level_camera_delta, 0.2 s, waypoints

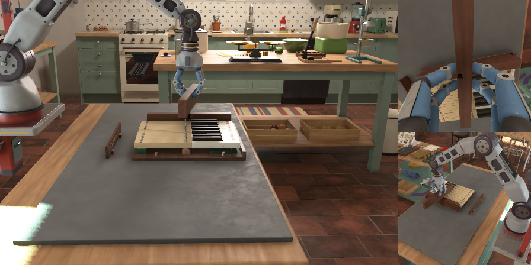R -32 313 1426, -1 100 0, 99 1 -13, 21, tips 18 -18 146, 18 18 146, -18 18 146, -18 -19 146. Base. Camera 1286, 0 31 95, 100 -1 0

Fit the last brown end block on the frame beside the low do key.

R501499443500531500485t500519491i500473487m500472486r500526488 B500500500
